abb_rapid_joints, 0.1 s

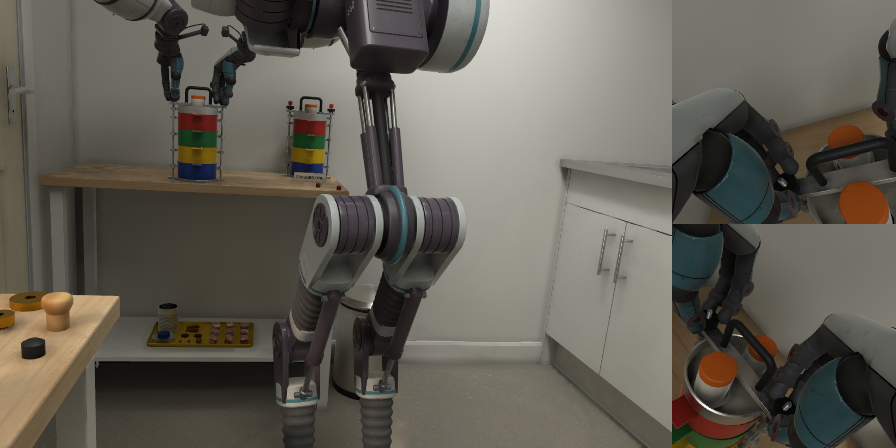R joints 126 14 -99 104 -122 65 -98, 685 229 1039, 2 10 -99, 94 35 5, 16, tips 21 40 153, 34 76 154, 9 78 154. L joints -20 110 41 119 63 -52 69, 701 378 1040, 6 -7 -100, -98 -17 -5, 15, tips 22 -40 153, 34 -77 154, 9 -76 154. Torso joints 444. Base. Camera -1094 407 1023, 93 -30 -20, -29 -95 7
T_ROB_R: MoveAbsJ [126.3,13.7,-99.5,104.0,-121.5,65.3,-98.1], vmax, fine, tool0;
T_ROB_R: g_MoveTo 16.1;
T_ROB_R: Set_thumb [21.1,40.1,152.8];
T_ROB_R: Set_index [33.7,75.8,154.1];
T_ROB_R: Set_middle [8.7,77.6,154.1];
T_ROB_L: MoveAbsJ [-20.5,110.0,40.9,118.6,62.6,-52.1,68.8], vmax, fine, tool0;
T_ROB_L: g_MoveTo 15.3;
T_ROB_L: Set_thumb [21.6,-40.4,152.5];
T_ROB_L: Set_index [34.2,-76.6,154.2];
T_ROB_L: Set_middle [8.7,-75.7,154.0];
Set_torso [443.6];
Set_base [0.0,0.0,0.0];

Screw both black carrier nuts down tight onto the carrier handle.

T_ROB_R: MoveAbsJ [126.6,11.5,-99.5,103.9,-122.8,72.3,-88.4], vmax, fine, tool0;
T_ROB_R: g_MoveTo 1.7;
T_ROB_R: Set_thumb [23.3,55.4,148.1];
T_ROB_R: Set_index [32.3,69.1,151.8];
T_ROB_R: Set_middle [8.6,69.8,150.8];
T_ROB_L: MoveAbsJ [-18.4,108.4,38.1,115.1,75.5,-41.7,43.8], vmax, fine, tool0;
T_ROB_L: g_MoveTo 0.5;
T_ROB_L: Set_thumb [23.6,-58.4,146.5];
T_ROB_L: Set_index [32.1,-67.1,151.2];
T_ROB_L: Set_middle [8.5,-65.6,150.0];
Set_base [0.0,-0.1,0.0];
